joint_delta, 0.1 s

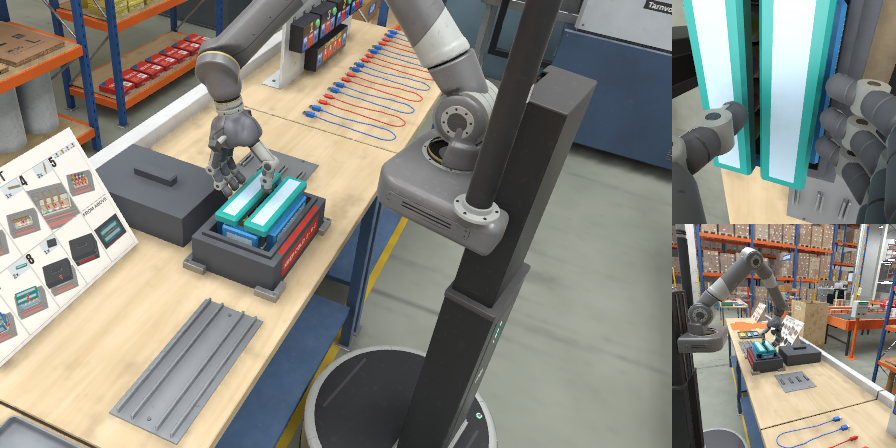R joints -5 37 31 108 -33 66 12, 437 240 167, -28 -6 -96, 94 21 -28, 62, tips 0 -44 176, 30 42 178, 0 42 178, -30 42 178. Torso joints 905. Base. Camera -308 1117 965, 39 -69 -61, -81 -57 12

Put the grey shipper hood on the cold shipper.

R503487504494502522487501t500500500i500500500r500499500 B500500500
